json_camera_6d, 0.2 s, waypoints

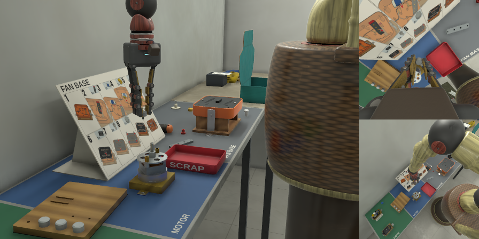R -102 -32 1012, -1 97 25, 86 -12 49, 19. Base. Camera 414, 0 -96 -27
{"arm": {"position": [-0.102, -0.032, 1.012], "rotation": [-0.502, -0.225, 0.835, 0.865, -0.120, 0.488], "gripper": 0.019}, "base": [0.000, 0.000, 0.000]}

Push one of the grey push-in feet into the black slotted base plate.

{"arm": {"position": [-0.072, -0.046, 1.059], "rotation": [-0.503, -0.230, 0.833, 0.864, -0.128, 0.486], "gripper": 0.014}, "base": [0.000, 0.000, 0.000]}
